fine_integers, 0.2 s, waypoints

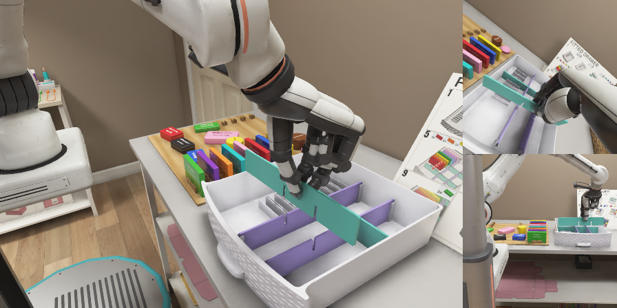R 493 -522 142, 1 0 -100, 100 1 1, 0, tips 21 57 176, 34 75 178, 9 77 178, -14 61 79, -31 59 72. Base. Camera 214 -832 406, 40 80 -45, 88 -47 -5
49329,-52249,14208,22082,22269,181,0,2090,5655,17621,3351,7544,17838,908,7673,17779,-1416,6090,7947,-3110,5947,7192,0,0,0

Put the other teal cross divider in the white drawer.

49203,-52340,13248,22189,21952,965,0,2360,7744,16825,3040,6241,17329,783,6727,17284,-1471,6073,7894,-3022,5910,7264,1,5,0
